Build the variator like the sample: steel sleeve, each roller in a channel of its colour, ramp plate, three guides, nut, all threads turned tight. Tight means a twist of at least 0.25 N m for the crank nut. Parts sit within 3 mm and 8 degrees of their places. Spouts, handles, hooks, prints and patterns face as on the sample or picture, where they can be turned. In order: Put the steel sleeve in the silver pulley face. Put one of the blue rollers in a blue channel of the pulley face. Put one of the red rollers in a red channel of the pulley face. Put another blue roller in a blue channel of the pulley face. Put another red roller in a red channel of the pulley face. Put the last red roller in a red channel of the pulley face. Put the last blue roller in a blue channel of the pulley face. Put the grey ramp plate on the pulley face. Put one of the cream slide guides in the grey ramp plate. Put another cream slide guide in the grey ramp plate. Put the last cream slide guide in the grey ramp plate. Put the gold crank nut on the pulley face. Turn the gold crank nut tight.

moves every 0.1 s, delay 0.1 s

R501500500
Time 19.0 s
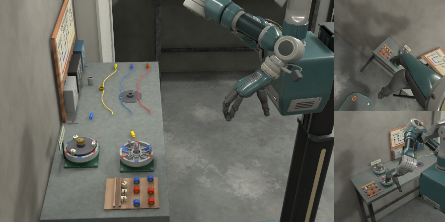C534 R564699539500600500402500481096t515488623i521606624m504606625r487607622l472604602e533635602

Rm500498500
Ri498500500m500481499r500489501l500498501
Ri496500500m500456485r500458494l502476507
Ri495500500m502445462r502437467l506446496
Rm502459456r503449447l507439468
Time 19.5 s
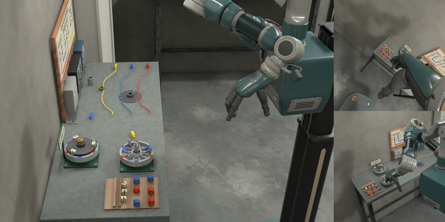C534 R564699539500600500402500481086t515488623i518605624m504572617r487577620l473589608e533635602

Ri498500500m502482469r502477457l505461455
Rl501489465
Rm500499494l500500486
Rm500500495r500500498l501500496
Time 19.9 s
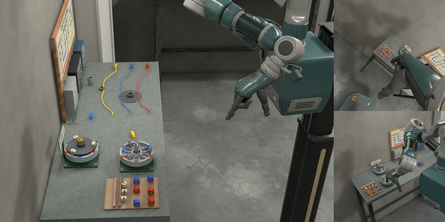C534 R564699539500600500402500481071t515488623i516605624m506543578r490539571l478538564e533635602

R501503500r500500498l501500498
R501509500r500500498l501500498e500509500
R502518500r500500498e500518500
R502523500r500500498l500500499e500523500
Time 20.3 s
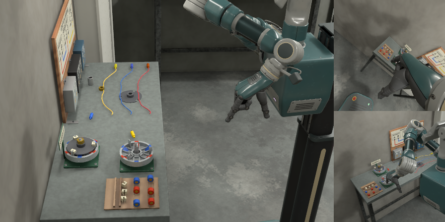C534 R564703539500600500402500481072t515488623i515605624m506543574r490539568l479538561e533639601

R501525500e499524499
R501523500r500501499l500501499e499522500
R501518500r500501499e500520501
R501510500e500515503
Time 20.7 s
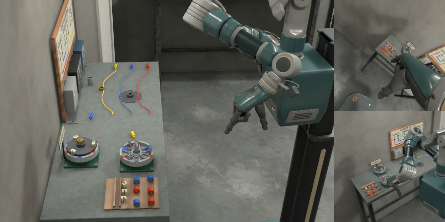C534 R564712538500600500402500481072t515488623i515605624m506543574r490540567l479539560e533647601

hold
hold
hold
hold
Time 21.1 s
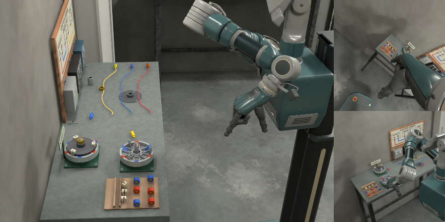C534 R564714538500600500402500481072t515488623i515605624m506543574r490540566l479539560e533650602

hold
B500499504
B501495515
B503491529
B504486543
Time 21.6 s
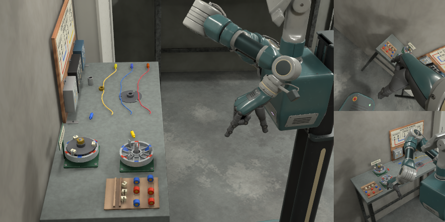C534 R565714538500600500402500480072t515488623i515605624m506543574r490540566l479539560e533651601

B506483555
B507480564
B507478570
R501500501 B507477573
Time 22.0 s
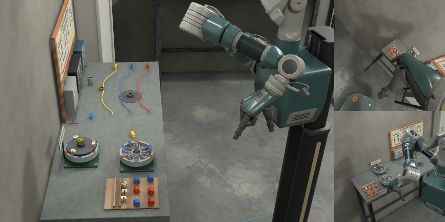C534 R571714537500600500407500462072t515488623i515605624m506543574r490540566l479539560e528651592

B508477574
B508479570
B507481564
B505483555
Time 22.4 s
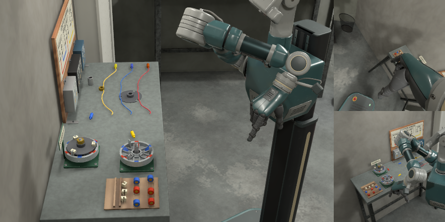C534 R579714538500600500417500445072t515488623i515605624m506543574r490540566l479539560e527651584

B504486544
B503491531
B501495516
hold
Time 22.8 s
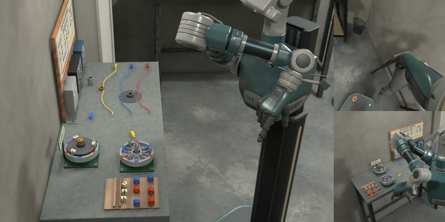C534 R585714539500600500425500433072t515488623i515605624m506543574r490540566l479539560e526650577

hold
hold
hold
hold
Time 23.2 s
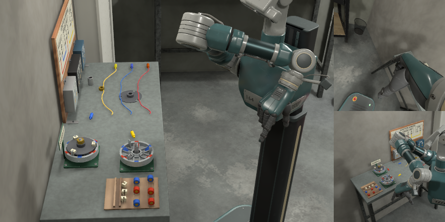C534 R585714539500600500425500433072t515488623i515605624m506543574r490540566l479539560e526650577

R494501503t500505501i500495501e496493508
R485502506t500511501i500490501e491485519
R470503510500502500500t500512501i500488501e483481531
R457505514499504500500t500513500i500487500e471489536
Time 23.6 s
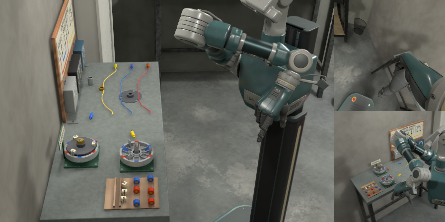C534 R582714539500600500425500433063t515493624i516600625m506543574r490540566l479539560e524647581

R448506516499506499500t500512500i500487500e460501537
R444507517499508499500t500513500i500487500
R442507517499512499500t500513500i500487500
R443507518498514500500t500512500i500489500
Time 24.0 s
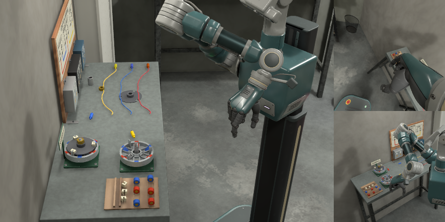C534 R557717547502600498419501442036t515511624i516581625m506543574r490540566l479539560e505648601

R444507519498516500500t500509500i500495500
R445507520497517500500t500502500i500497500
R446507522497517500500t500502500e475514549
R447507525498516500500t500502499i500495499r500500499l500500499e479516551
